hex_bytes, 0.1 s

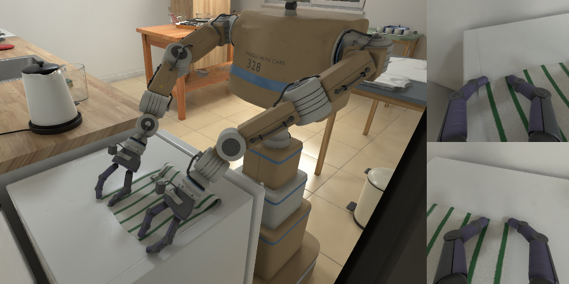R -294 545 610, -42 64 -64, -83 0 55, 36, tips 0 -27 146, 0 26 147. L -149 545 463, -65 64 -41, -54 0 84, 35, tips 0 26 146, 0 -26 147. Base. Camera 1409, 1 51 86, 100 -2 0

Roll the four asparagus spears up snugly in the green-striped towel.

8037F4801800800800DB38008178028007E77F98008147FF800800800CA18007ED801800810801800800800
